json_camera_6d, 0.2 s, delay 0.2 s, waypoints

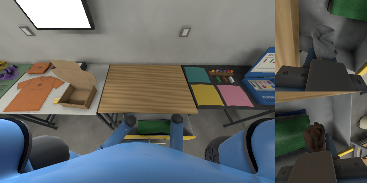R 354 284 806, 39 43 81, 92 -22 -32, 23. L -65 253 822, -9 26 96, 0 97 -26, 22. Base. Head 0 56. Camera 1601, 0 -56 -83
{"right": {"position": [0.354, 0.284, 0.806], "rotation": [-0.044, -0.875, 0.483, 0.919, -0.225, -0.324], "gripper": 0.023}, "left": {"position": [-0.065, 0.253, 0.822], "rotation": [0.996, 0.028, 0.085, -0.005, 0.965, -0.262], "gripper": 0.022}, "base": [0.000, 0.000, 0.000], "head": [0.001, 0.977]}

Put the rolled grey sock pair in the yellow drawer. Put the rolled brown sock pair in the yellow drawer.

{"right": {"position": [0.354, 0.296, 0.823], "rotation": [-0.025, -0.862, 0.506, 0.922, -0.215, -0.321], "gripper": 0.021}, "left": {"position": [-0.065, 0.261, 0.847], "rotation": [0.996, 0.027, 0.085, -0.005, 0.967, -0.254], "gripper": 0.020}, "base": [0.000, 0.000, 0.000], "head": [0.001, 0.977]}
